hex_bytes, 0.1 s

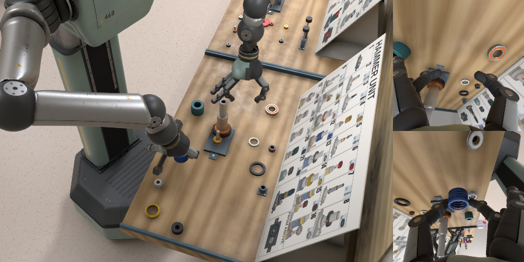R -51 1064 776, 15 91 38, -92 -1 39, 37, tips 0 -28 145, 23 92 137, 0 27 146, -23 92 138. L 146 1074 987, -1 97 -24, 100 0 -6, 61, tips 0 40 138, 23 -99 132, 0 -39 138, -23 -96 135. Camera 1945, 0 78 62, 100 0 0

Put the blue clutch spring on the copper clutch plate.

7157BA764812801823D2F8008008008007E38138007F47F68007E281478A8FE8038078B780185A800800800800800800800800800800800800
